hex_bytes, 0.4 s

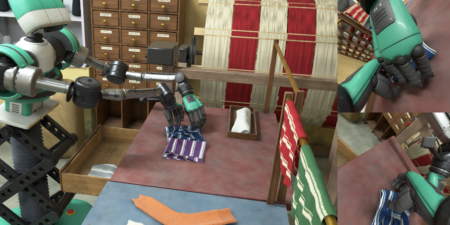R 41 692 1499, 21 98 -5, 14 2 99, 44, tips 15 18 124, 21 76 125, 4 76 125, -12 76 122, -27 79 109. L 138 693 1516, 26 97 -5, -23 11 97, 38, tips 15 -20 124, 21 -73 125, 4 -74 125, -13 -74 122, -28 -76 109. Base. Camera 1513, 1 39 92, 100 -3 0

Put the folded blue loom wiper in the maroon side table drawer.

80D7FF8508008008008EA7FE81D8008007F28008008008008007CB8007FF7CA80081080C8518008008009EC7FD7E77FF7FF80C80080080080080083E8007FF83E800800800800
